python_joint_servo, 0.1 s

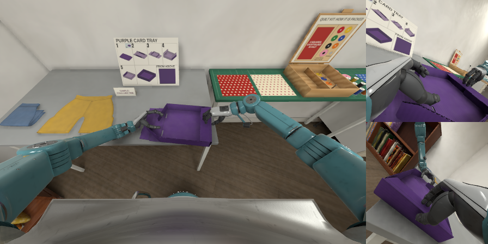R joints 47 34 -54 67 113 -59 -84, 501 -137 60, 4 36 -93, 10 93 36, 29, tips 15 16 124, 21 57 125, 4 62 127. L joints 48 33 -85 49 18 48 109, 518 131 47, -8 -96 -28, -97 13 -18, 62, tips 16 -9 124, 21 -85 126, 7 -87 125. Torso joints 355. Base. Head 0 55. Camera 123 1 600, 57 0 -82, 0 -100 0
right.servo_j([0.826, 0.599, -0.936, 1.167, 1.964, -1.034, -1.460])
right.gripper.move(0.029)
right.move_thumb(0.015, 0.016, 0.124)
right.move_index(0.021, 0.057, 0.125)
right.move_middle(0.004, 0.062, 0.127)
left.servo_j([0.836, 0.580, -1.486, 0.853, 0.311, 0.840, 1.907])
left.gripper.move(0.062)
left.move_thumb(0.016, -0.009, 0.124)
left.move_index(0.021, -0.085, 0.126)
left.move_middle(0.007, -0.087, 0.125)
torso.move(0.355)
base.move(0.000, 0.000, 0.000)
head.move(0.000, 0.961)

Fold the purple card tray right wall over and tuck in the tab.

right.servo_j([0.814, 0.598, -0.916, 1.129, 1.990, -1.063, -1.502])
right.gripper.move(0.034)
right.move_thumb(0.015, 0.022, 0.124)
right.move_index(0.021, 0.076, 0.125)
right.move_middle(0.005, 0.076, 0.126)
left.servo_j([0.839, 0.575, -1.495, 0.842, 0.308, 0.839, 1.925])
left.move_thumb(0.015, -0.010, 0.125)
left.move_middle(0.004, -0.086, 0.125)
